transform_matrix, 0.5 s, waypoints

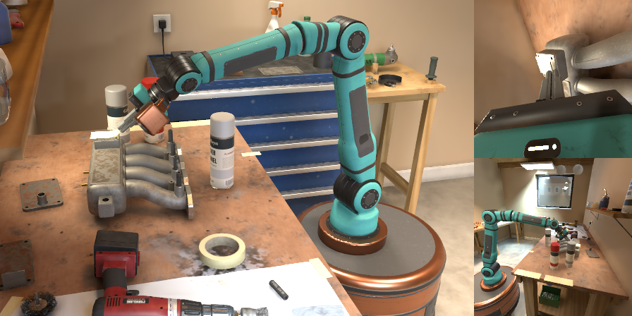R 882 212 1023, 77 1 -64, -64 -1 -77, 0. Base. Camera 819 1645 1614, -16 -88 -44, -99 17 2
matrix: 0.017 -0.643 0.765 0.882 -1.000 -0.009 0.015 0.212 -0.002 -0.766 -0.643 1.023; gripper: 0.000
base: 0.000 0.000 0.000

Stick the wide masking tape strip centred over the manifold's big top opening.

matrix: 0.018 -0.644 0.765 0.882 -1.000 -0.009 0.015 0.212 -0.003 -0.765 -0.644 1.020; gripper: 0.010
